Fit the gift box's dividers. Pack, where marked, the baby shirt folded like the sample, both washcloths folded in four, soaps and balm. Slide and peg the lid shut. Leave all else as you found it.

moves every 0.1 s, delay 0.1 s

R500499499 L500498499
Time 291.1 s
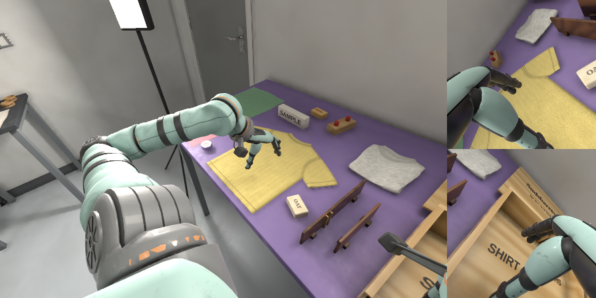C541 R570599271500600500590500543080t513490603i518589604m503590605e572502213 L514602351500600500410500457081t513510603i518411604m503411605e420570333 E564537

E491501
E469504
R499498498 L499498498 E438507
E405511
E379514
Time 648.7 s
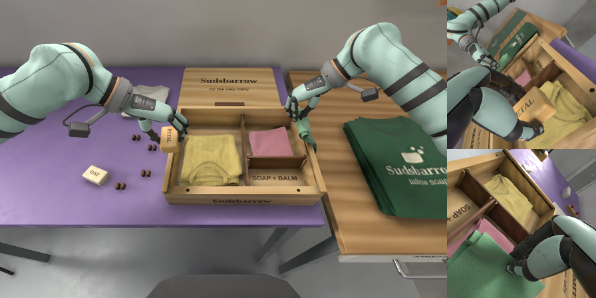C554 R546596344500600500400500503000t513529605i518540605m506542606e605567284 L471586319514599502401514491033t513485605i518440605m503439605e384564277 E500545

R482514498
R482514498
R483514498
R485513499
R486511499
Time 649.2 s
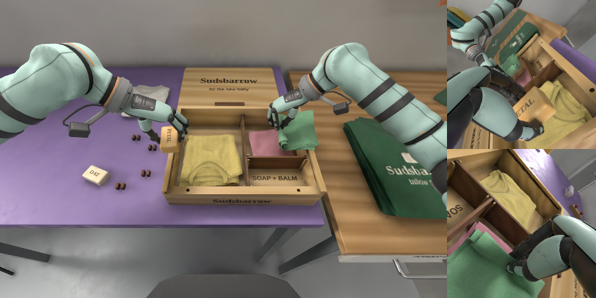C554 R535605344500600500400500504000t513529605i518540605m506542606e599574286 L471586319514599502401514491033t513485605i518440605m503439605e384564277 E500545

R489508498
R492505498
R496502499
hold
hold
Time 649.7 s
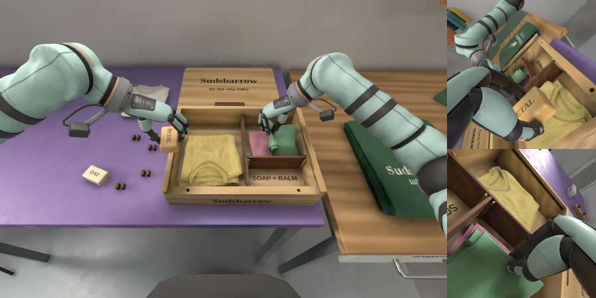C554 R532609344500600500400500504000t513529605i518540605m506542606e597576287 L471586319514599502401514491033t513485605i518440605m503439605e384564277 E500545

hold
hold
hold
Lt500482497
R501498499
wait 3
R498500498
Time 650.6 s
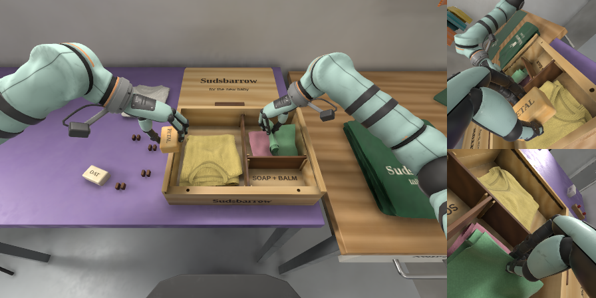C554 R532608344500600500400500504000t513529605i518540605m506542606e597576287 L471586319514599502401514491033t513485605i518440605m503439605e384564277 E500545

R496503498500501501500
R494505498500501502500
R492506498500501503500
R491508498501501503500
R491509498501501503500
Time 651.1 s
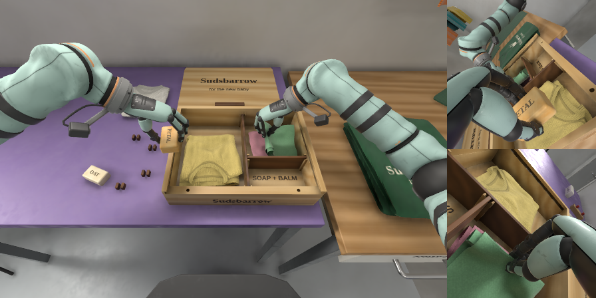C554 R528612343496600500400496506000t513529605i518540605m506542606e595580286 L471586319514599502401514491033t513485605i518440605m503439605e384564277 E500545

R493509498500501503500
R495509498500501503500
R496507499501501502500
R498505499500501501500
R499502499500501501500
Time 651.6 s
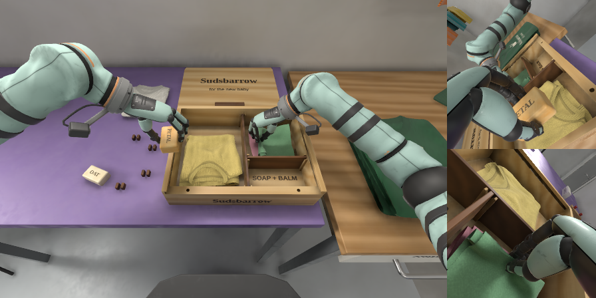C554 R525617343492600501401492507000t513529605i518540605m506542606e594583285 L471586319514599502401514491033t513485605i518440605m503439605e384564277 E500545

hold
hold
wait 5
R502498499t503527488i498485492m498490494
R503497499t502514494i499497497m498498497
R503496498t501500499i500510500m498509499
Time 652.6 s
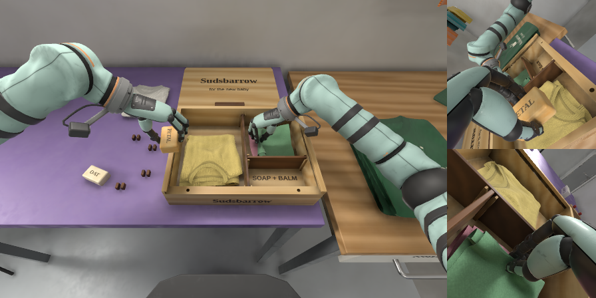C554 R525617343491600501401491508000t512529605i518541605m506542606e594584284 L471586319514599502401514491033t513485605i518440605m503439605e384564277 E500545

R503497498t501494500i500513500m499512500
R502498499t500492500i500514500m499513500
Ri500509500m499508500
Rt500497500i500503500m500503500
hold
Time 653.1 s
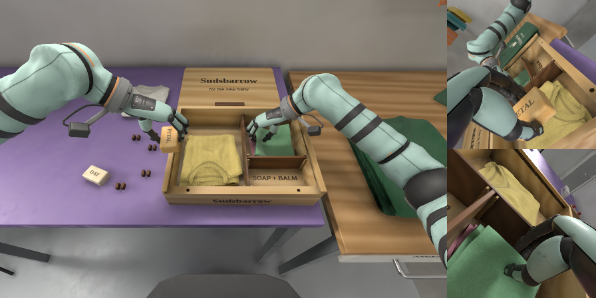C554 R526617343491600501401491508020t513523604i518556605m503556605e595584284 L471586319514599502401514491033t513485605i518440605m503439605e384564277 E500545

Rm500499500
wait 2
R500493499
R501487499500500499500
R502481499500500498500
R502476498500500498500
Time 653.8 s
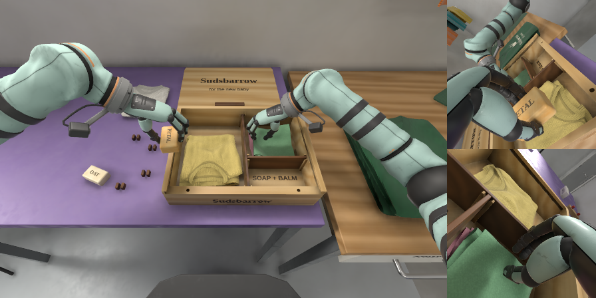C554 R527612343493600501401493508020t513523604i518556605m503556605e595581285 L471586319514599502401514491033t513485605i518440605m503439605e384564277 E500545

R504472497499503498500
R506471496499506498500 Lt502482496m500506498
R510475494500510498500
R512480491500514498500
R512481491499516499500
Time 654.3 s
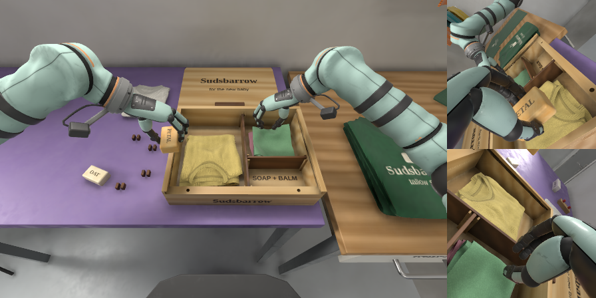C554 R531599341497600501403497523020t513523604i518556605m503556605e603572284 L471586318514599502401514491033t513485605i518440605m503439605e384564277 E500545

R512481491499516499500
R512483492499515498500
R510485493499513498500
R507488494500510499500
R505491495500507500500
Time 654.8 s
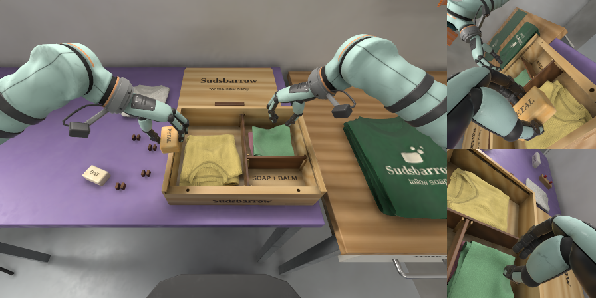C554 R536591337500600500412500548020t513523604i518556605m503556605e610565280 L471586319514599502401514491033t513485605i518440605m503439605e384564277 E500545

R503495497e501501499
R501498499500501500500
hold
hold
R503497498 L506499498
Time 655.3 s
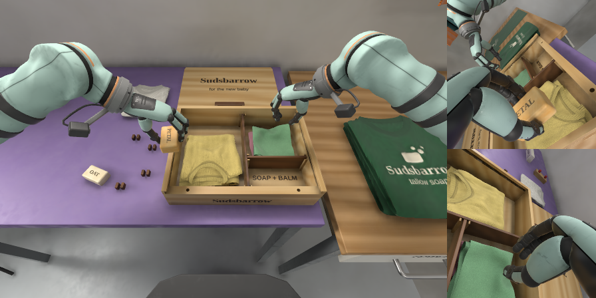C554 R537590336500600500414500551020t513523604i518556605m503556605e611565279 L471586318514599502401514491033t513485605i518440605m503439605e384564277 E500545

R508496498500501500500 L514499497500501500500
R513496498500503500500 L522500496
R517495497500504500500 L528501496500501500500t500482496
R519494497500505500500 L533501496500502500500
R521493498500505499500 L536501495500502500500
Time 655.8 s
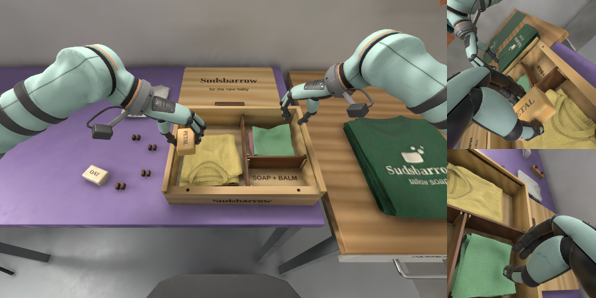C554 R543588336500600500416500555020t513523604i518556605m503556605e614563276 L481587317513599501401513493033t513485605i518440605m503439605e390565283 E500545

R522494497500505499500 L537501495500502500500
R521494497500505500500 L537501495
R521493497500505500500 L537501495501502499500
R521493497500505500500 L537501495501502499500
R521493497500505500500 L536501495500502499500
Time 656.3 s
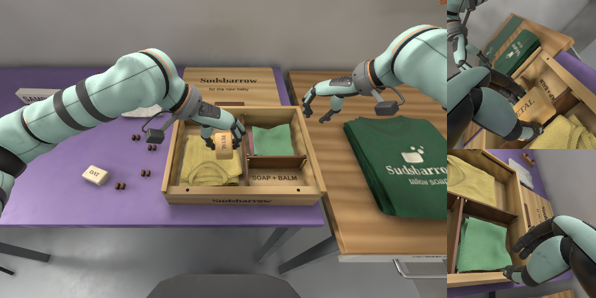C554 R555585335500600500422500563020t513523604i518556605m503556605e621559269 L502588315513599501401513497033t513485605i518440605m503439605e405567293 E500545

R521494497500505500500 L536501495
R521494498500505500500 L536502495500501500500e534506510
R521494497500505499500 L536504495500502500500
R520493496500506499500 L534509495
R520493496500507500500 L531514496501501499500
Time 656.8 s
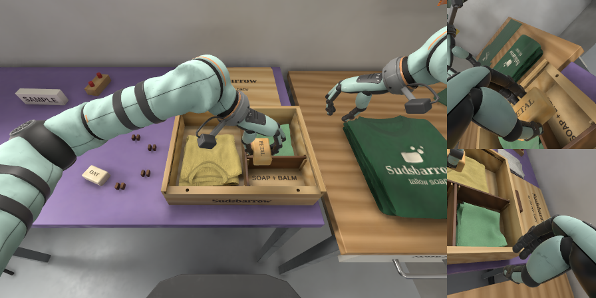C554 R568583334500600500430500571020t513523604i518556605m503556605e626553259 L524592313513599499401513500033t513485605i518440605m503439605e426570300 E500545

R520493496500507500500 L529518497
R520494495500507500500 L527521497
R518495495500507500500e504495489 L524521498
R516495496500507499500 L521519498
R512496496500506499500 L516515498
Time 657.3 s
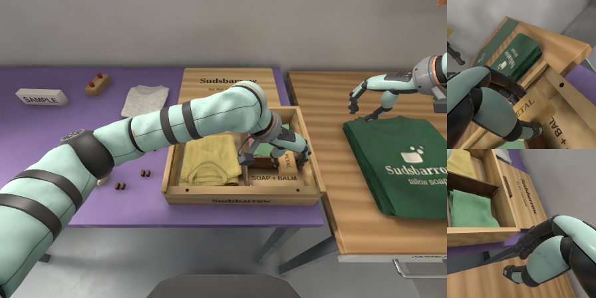C554 R579581332500600500440500580020t513523604i518556605m503556605e629549252 L539604312513599500401513501033t513485605i518440605m503439605e440576299 E500545

R508496497500504500500 L510510498
R504497498 L505504498
hold
hold
hold
hold
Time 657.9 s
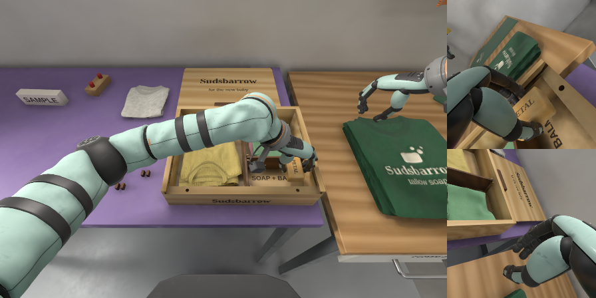C554 R582580331500600500443500582020t513523604i518556605m503556605e630547250 L543607312514599500401514501033t513485605i518440605m503439605e443578298 E500545

hold
R498498499 L498497499
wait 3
L499500499
L499502499
L499504499
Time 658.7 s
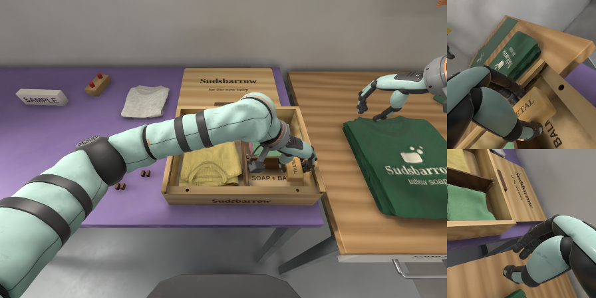C554 R582580332500600500443500582020t513523604i518556605m503556605e630547250 L542607312514599500401514501033t513485605i518440605m503439605e443578298 E500545

L499504499
L500504499
L500504499
L500504499
L500503499
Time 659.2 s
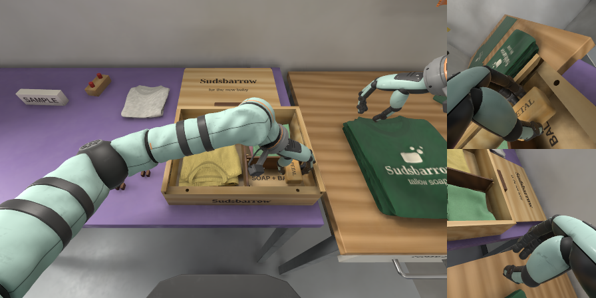C554 R582580332500600500443500582020t513523604i518556605m503556605e630547250 L543611312514599500401514501033t513485605i518440605m503439605e443580297 E500545

L499503499
L499504499
L499504499
L499504499
L499504499
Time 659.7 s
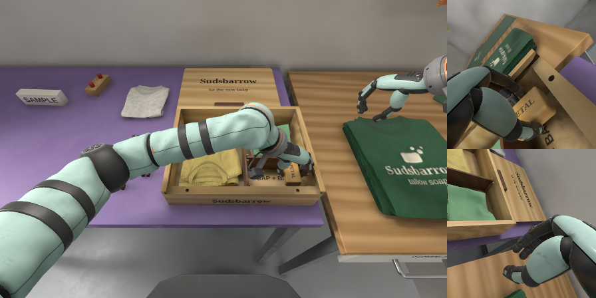C554 R582580332500600500443500582020t513523604i518556605m503556605e630547250 L543614312514599500401514501033t513485605i518440605m503439605e443582296 E500545

L499504499
L499503499
L499503499
L499504499
L499504499
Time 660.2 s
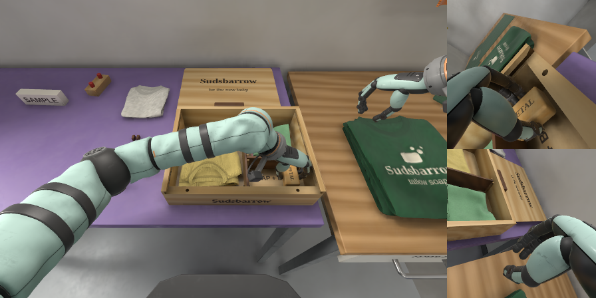C554 R582580332500600500443500582020t513523604i518556605m503556605e630547250 L543617312514599500401514501033t513485605i518440605m503439605e443584295 E500545

L499504499
L499504499
L499504498
L499504498
L499503499
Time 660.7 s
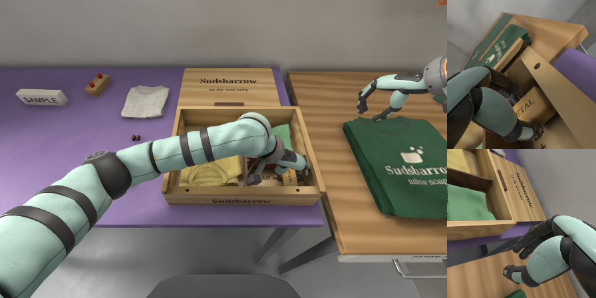C554 R582580332500600500443500582020t513523604i518556605m503556605e630547250 L543620312514599500401514501033t513485605i518440605m503439605e443585294 E500545

L499503499
L500504499
L500504499
hold
R499499498
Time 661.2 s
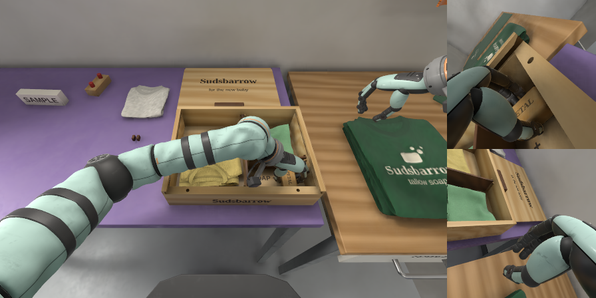C554 R582580332500600500443500582020t513523604i518556605m503556605e630547250 L543622312514599500401514501033t513485605i518439605m503439605e444586294 E500545

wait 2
L499498499
hold
R499498499
L499499499
Lt501486497i499509498m501505499
Lt501495499i500503499m500502499
Lt500501500i500499500m500499500
